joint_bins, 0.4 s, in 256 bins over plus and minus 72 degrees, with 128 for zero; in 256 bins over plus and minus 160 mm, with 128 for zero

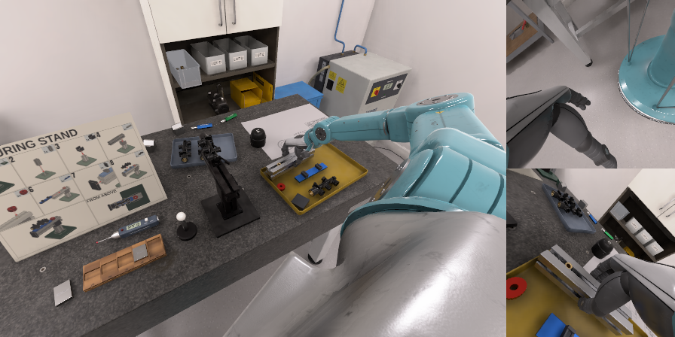R joints 11 80 -40 73 89 -19 1, 395 -620 896, 0 0 -100, 98 -22 0, 33, tips 15 29 124, 21 76 125, 4 77 125. L joints -26 29 -32 63 -1 -16 43, 10 325 582, -47 0 -88, -88 0 47, 96, tips 15 12 123, 21 -106 124, 4 -106 125. Torso joints 417. Base. Head -48 45. Camera 91 -62 1476, 47 -53 -71, -74 -67 0

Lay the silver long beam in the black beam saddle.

151 118 138 111 126 100 112 47 128 128 128 128 128 128 128 128 128 128 128 128 128 128 128 128 255 128 128 128 128 128 128 128 128 128 128 128 128 128 128 128
